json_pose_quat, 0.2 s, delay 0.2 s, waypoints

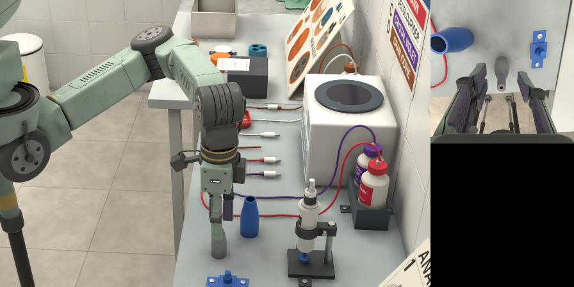R 632 -42 82, 0 0 -100, 1 -100 0, 46. Base. Camera 769 -941 824, -13 84 -53, 99 16 0
{"arm": {"position": [0.632, -0.042, 0.082], "rotation": [0.001, -1.000, -0.003, -0.001], "gripper": 0.046}, "base": [0.000, 0.000, 0.000]}

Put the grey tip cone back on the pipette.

{"arm": {"position": [0.632, -0.042, 0.022], "rotation": [0.000, -1.000, -0.003, -0.003]}}
